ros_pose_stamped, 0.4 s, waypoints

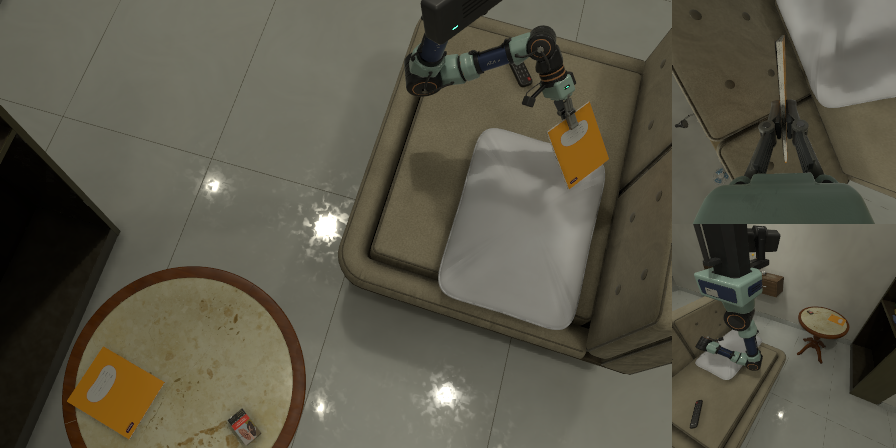R 28 369 677, 45 61 -65, -39 -52 -76, 4. Base. Camera 1004 12 2245, -32 -9 -94, -29 96 0
pose: {position: {x: 0.0281, y: 0.3686, z: 0.6769}, orientation: {x: -0.861, y: 0.286, z: -0.131, w: 0.399}}
gripper: {position: 0.0045}
base: {forward: 0.0000, left: 0.0000, turn_left: 0.000}

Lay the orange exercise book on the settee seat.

pose: {position: {x: -0.1033, y: 0.4154, z: 0.6047}, orientation: {x: -0.902, y: 0.125, z: -0.057, w: 0.409}}
gripper: {position: 0.0000}
base: {forward: -0.0004, left: 0.0001, turn_left: 0.000}
